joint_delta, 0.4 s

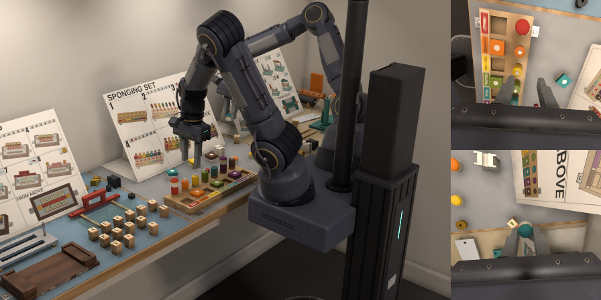R joints 4 41 17 85 -33 59 -64, 541 -163 108, 5 6 -100, 100 1 5, 24. L joints 8 16 14 123 -35 48 -57, 366 219 110, 3 3 -100, 100 5 3, 39. Torso joints 486. Base. Camera -777 1362 840, 61 -69 -40, -75 -66 1

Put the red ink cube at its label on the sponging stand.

R412465501620493454633476 L527576457336467524484505 B500500500
